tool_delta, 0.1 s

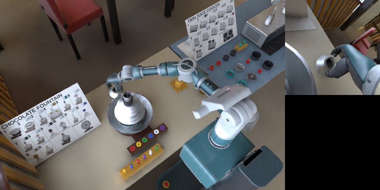R -205 1174 749, 0 100 0, -91 0 40, 62, tips 15 8 124, 24 85 125, 6 86 125, -10 40 66, -21 39 59. Base. Camera 1222, -3 86 51, 100 3 0

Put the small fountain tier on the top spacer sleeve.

R499500508500500500478t500512500i500488500m500488500r500500499l500500500 B500500500
